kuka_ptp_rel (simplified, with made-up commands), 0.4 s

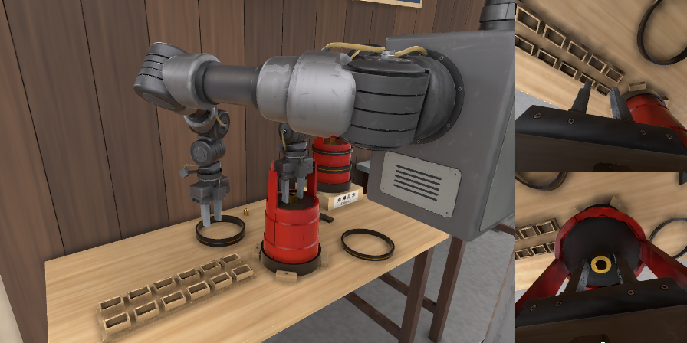R joints 96 -9 -115 83 -65 9 2, 491 37 222, 0 0 -100, -1 -100 0, 46. L joints 96 28 -126 87 -57 7 -11, 563 275 182, 0 0 -100, 33 -94 0, 34. Torso joints 825. Base. Camera -191 620 631, 78 -52 -35, -56 -83 0

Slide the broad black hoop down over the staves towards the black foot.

R: PTP_REL {A1 3.77, A2 0.83, A3 2.51, A4 2.37, A5 -2.06, A6 2.56, A7 1.29}
L: PTP_REL {A1 0.04, A2 0.03, A3 0.01, A4 0.10, A5 -0.02, A6 -0.03, A7 0.05}
